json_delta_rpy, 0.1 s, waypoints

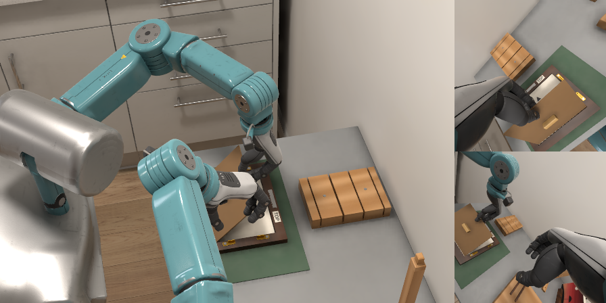R 446 -86 267, 0 0 -100, 98 19 0, 41, tips 15 19 124, 21 75 125, 4 75 125. L 519 136 106, -57 7 -82, -82 5 57, 3, tips 15 -38 124, 21 -56 126, 4 -56 125. Base. Camera 306 -767 1176, 13 67 -73, 97 -24 -4

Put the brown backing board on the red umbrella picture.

{"right": {"position": {"x": -0.2, "y": -0.4, "z": 0.0}, "rotation": {"roll": 0.2, "pitch": -0.2, "yaw": 0.4}, "grip": 0.42, "thumb": {"thumb_x": -0.8, "thumb_y": 0.7, "thumb_z": 0.0}, "index": {"index_x": 0.0, "index_y": 0.1, "index_z": 0.0}, "middle": {"middle_x": 0.0, "middle_y": -0.1, "middle_z": 0.0}}, "left": {"position": {"x": 10.9, "y": 2.5, "z": -5.0}, "rotation": {"roll": -1.6, "pitch": -1.7, "yaw": 0.5}, "grip": 0.15, "thumb": {"thumb_x": 0.0, "thumb_y": 7.5, "thumb_z": 0.0}, "index": {"index_x": 0.0, "index_y": -8.0, "index_z": 0.0}, "middle": {"middle_x": 0.0, "middle_y": -7.0, "middle_z": 0.0}}, "base": {"forward": -0.2, "left": -0.6, "turn_left": 0.0}}
